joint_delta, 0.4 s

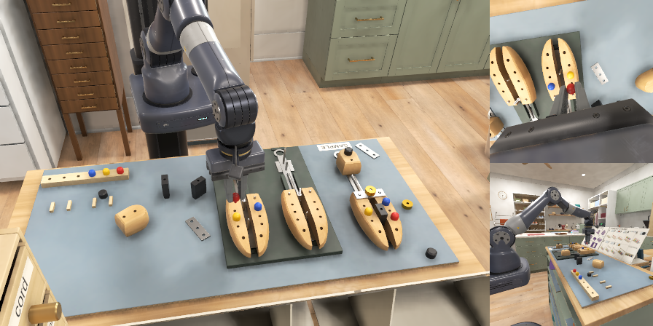R joints -4 55 47 0 79 4, 663 43 129, 0 0 -100, 0 -100 0, 17. Torso joints 541. Base. Camera 1285 -153 766, -72 25 -64, 32 95 1

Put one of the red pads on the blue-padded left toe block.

R459602359499537486494 B500500500
